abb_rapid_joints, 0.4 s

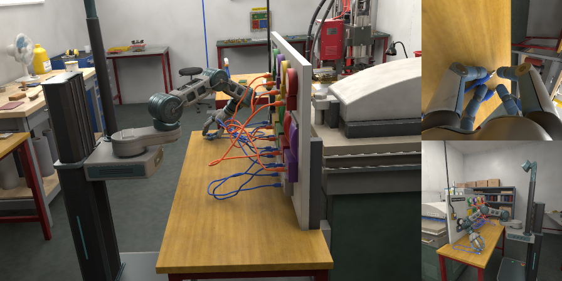R joints -17 -22 67 66 -70 57 -28, 355 418 830, -66 12 -74, -39 79 47, 34, tips 0 -26 157, 26 0 158, 0 26 157, -26 0 158. Torso joints 580. Base. Camera 522 -1462 1522, -8 93 -36, 100 6 -7
MoveAbsJ [-16.8,-22.2,67.0,66.3,-69.6,57.4,-28.4], vmax, fine, tool0;
g_MoveTo 33.7;
Set_thumb [0.0,-26.3,157.2];
Set_index [26.3,0.0,157.6];
Set_middle [0.0,26.3,157.4];
Set_ring [-26.1,0.0,157.6];
Set_torso [579.6];
Set_base [0.0,0.0,0.0];

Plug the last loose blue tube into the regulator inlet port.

MoveAbsJ [-15.8,-23.5,66.9,66.7,-68.3,57.0,-29.5], vmax, fine, tool0;
g_MoveTo 33.8;
Set_thumb [0.0,-26.4,157.2];
Set_index [26.2,0.0,157.7];
Set_middle [0.0,25.6,157.5];
Set_ring [-26.4,0.0,157.7];
Set_base [-0.2,0.0,0.0];
